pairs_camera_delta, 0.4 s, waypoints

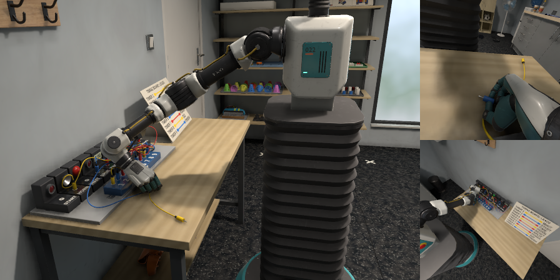R -205 183 1253, 30 74 60, 75 20 -63, 1, tips 18 34 106, 19 56 107, 7 44 69, -10 40 61, -21 39 55. Base. Camera 1307, -3 -94 -34

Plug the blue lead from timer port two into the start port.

position x=+0 y=-8 z=-3 rotation rx=-0.1 ry=+0.1 rz=+0.0 grip=-1 thumb thumb_x=+1 thumb_y=+17 thumb_z=-9 index index_x=+4 index_y=-16 index_z=-9 middle middle_x=+0 middle_y=+0 middle_z=-5 ring ring_x=+0 ring_y=+1 ring_z=-4 little little_x=+0 little_y=+1 little_z=-3 | base forward=+0 left=+0 turn_left=+0.0
